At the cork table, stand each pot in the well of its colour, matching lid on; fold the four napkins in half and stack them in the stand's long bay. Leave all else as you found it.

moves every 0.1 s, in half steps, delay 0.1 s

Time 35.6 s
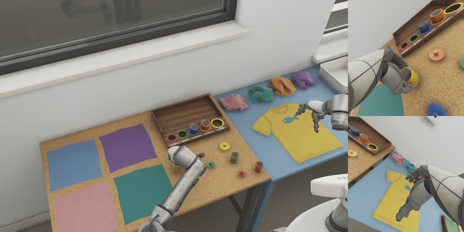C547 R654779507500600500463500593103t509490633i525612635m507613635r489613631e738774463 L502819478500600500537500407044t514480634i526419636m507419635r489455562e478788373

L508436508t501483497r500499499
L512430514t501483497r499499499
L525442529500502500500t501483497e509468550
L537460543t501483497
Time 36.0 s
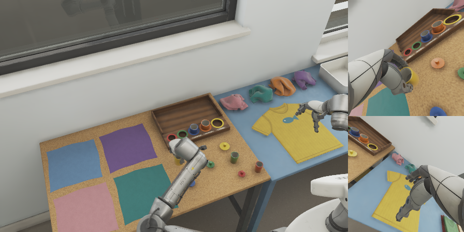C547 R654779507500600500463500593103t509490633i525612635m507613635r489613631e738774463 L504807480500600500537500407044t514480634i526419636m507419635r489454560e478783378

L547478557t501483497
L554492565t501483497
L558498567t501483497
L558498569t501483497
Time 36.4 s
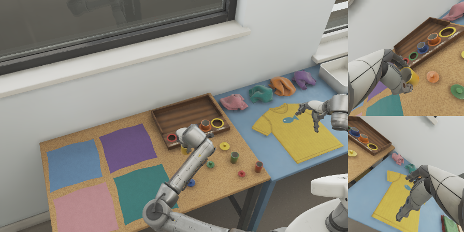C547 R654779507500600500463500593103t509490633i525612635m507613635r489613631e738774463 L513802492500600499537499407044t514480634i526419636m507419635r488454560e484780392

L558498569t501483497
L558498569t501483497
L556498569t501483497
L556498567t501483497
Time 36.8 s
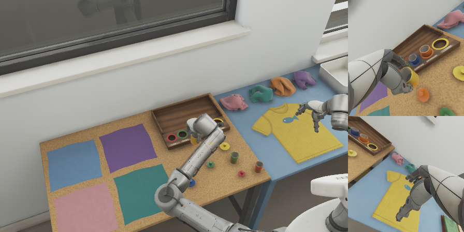C547 R655779507500600500463500593103t509490633i525612635m507613635r489613631e738774463 L526802507500600499537499407044t514480634i526419636m507419635r488454560e495780409

L556498567t501483497
L556500567t501483497e563482561
L556500569t501483497
L556498569t501483497
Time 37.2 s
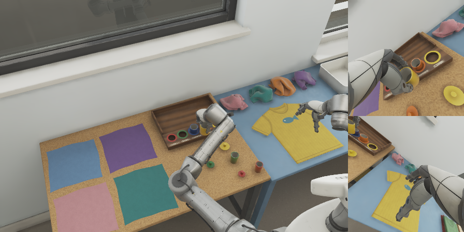C547 R655779507500600500463500593103t509490633i525612635m507613635r489613631e738774463 L538802522500600499537499407044t514480634i526419636m507419635r488454560e509777422

L556498569t501483497
L554500565t501483497
L547506557t501483497
L539516547t501483497
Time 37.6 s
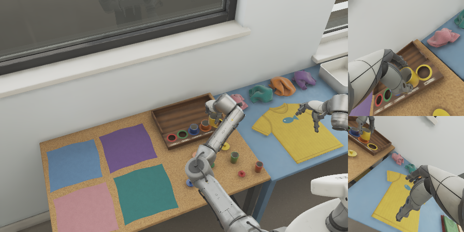C547 R655779507500600500463500593103t509490633i525612635m507613635r489613631e738774463 L551802538500600499536499407044t514480634i526419636m507419635r488454560e526772434

L523530529t501483497
L510540512t501483497
L502536502t501483497m499508498
L498524498t501483497
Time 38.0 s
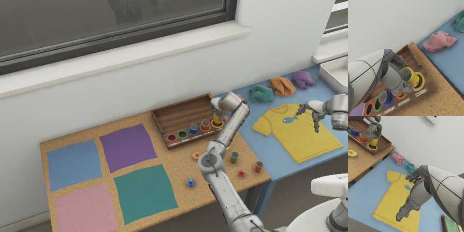C547 R655779507500600500463500593103t509490633i525612635m507613635r489613631e738774463 L557808545500600499536499407044t514480634i526419636m507419635r488454560e536772438

L500510498t501483497m500508498
Lt501483497
Lt501483497
Lt500483497
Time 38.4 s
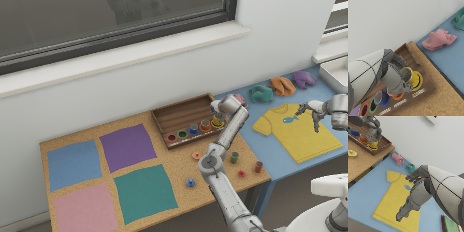C547 R655779507500600500463500593103t509490633i525612635m507613635r489613631e738774463 L557812546500600500537500407044t514480634i526419636m507419635r488454560e537775438

L498498496t500483497
L496500496t500483497
L496502496500498500500t500483497
L496506498t500483497
L498508498t500483497
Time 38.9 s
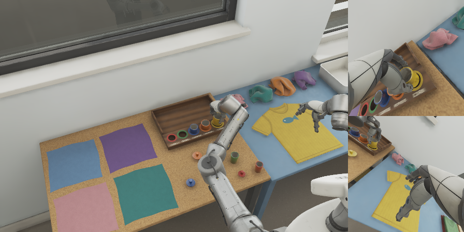C547 R655779507500600500463500593103t509490633i525612635m507613635r489613631e738774463 L556812545500600500537500407044t514480634i526419636m507419635r488454560e537775438

L500508496t500483497
L500506496t500483497
L500506496t500483497
L500508496t500483497
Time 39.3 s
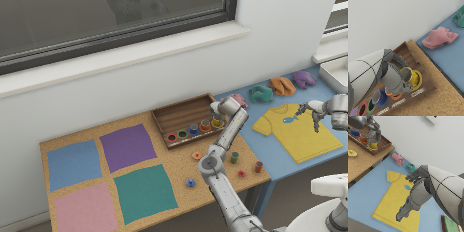C547 R655779507500600500463500593103t509490633i525612635m507613635r489613631e738774463 L556814546500600500537500407044t514480634i526419636m507419635r488454560e537776437

L498508496t500483497
L498506498t500483497
L500506498t500483497
L500508496t500483497
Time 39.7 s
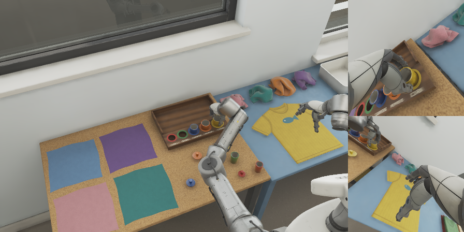C547 R655779507500600500463500593103t509490633i525612635m507613635r489613631e738774463 L556817546500600500537500407044t514480634i526419636m507419635r488454560e537777437

L498508496t500483497e502498500
L498506496t500483497
L498504496t500483497
L500506496t500483497
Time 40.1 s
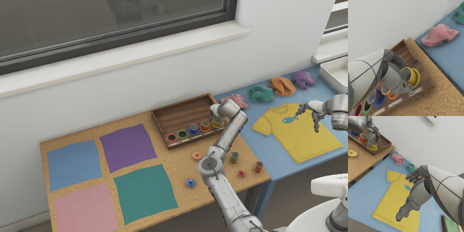C547 R655779507500600500463500593103t509490633i525612635m507613635r489613631e738774463 L556818545500600500537500407044t514480634i526419636m507419635r488454560e537777437

L498498498t500483497
Lt500483497
Lt500483497
L500498496t500482497
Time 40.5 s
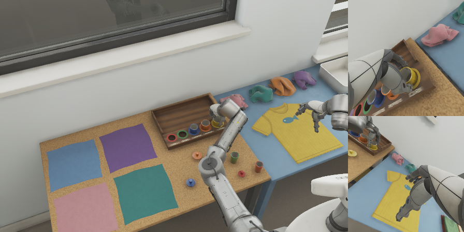C547 R655779507500600500463500593103t509490633i525612635m507613635r489613631e738774463 L556818546500600500537500407044t514480634i526419636m507419635r488454560e537777437

Lt500482497
Lt500483497
Lt500483497
Lt500492499i499504499m500504499
Lt500501500i500499500m500500501
Lm500499500
hold
Lt500501500i500499500m500499499
Li500498500m500498500
Lt499505500i500494500m500495500r500501501
Lt499507500i500492500m500492500r500502505
Lt499507500r501501506
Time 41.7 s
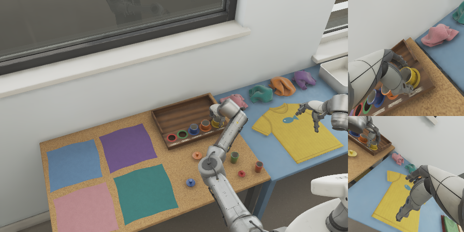C547 R655779507500600500463500593103t509490633i525612635m507613635r489613631e738774463 L556819546500600500537500407052t513483634i526415636m507415635r488454560e537777437

Lr501501506
Li499499500r500501506
Lr500501505
hold
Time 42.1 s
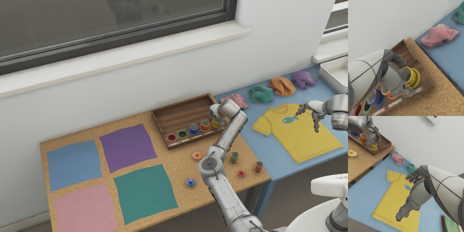C547 R655779507500600500463500593103t509490633i525612635m507613635r489613631e738774463 L556819546500600500537500407065t512490634i526409636m507409635r489456568e537777437

hold
L500490496t500499500i500501500m500501500
L500480496t500496500i500502500m500502500
L500464496t500499500i500501500m500501500
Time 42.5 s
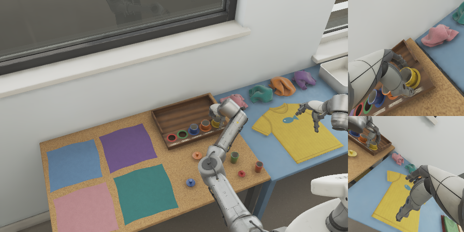C547 R655779507500600500463500593103t509490633i525612635m507613635r489613631e738774463 L556817546500600500537500407064t512490634i525409636m507409635r489456571e537777437

L500454494t500496500i500502500m500502500
L502448488t500501500i501500500m499500500
L503450476
L511462454i500499500m500499500
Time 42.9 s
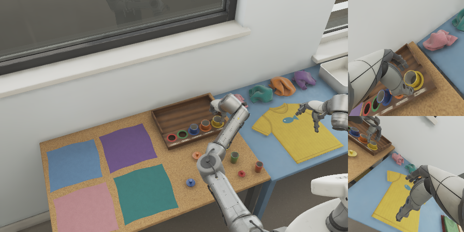C547 R655779507500600500463500593103t509490633i525612635m507613635r489613631e738774463 L557808544500600500537500407061t512487634i526410636m507410635r489456571e535773437

L516482432
L520494420e449526469
L522500415e453522471
L522502415
